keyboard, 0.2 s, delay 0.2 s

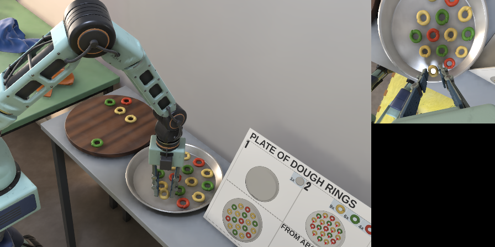R 7 1050 959, -1 100 -1, 100 1 -5, 33. Base. Camera 1110, 4 64 77, 100 -6 0

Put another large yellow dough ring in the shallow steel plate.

> d1 f1 x2
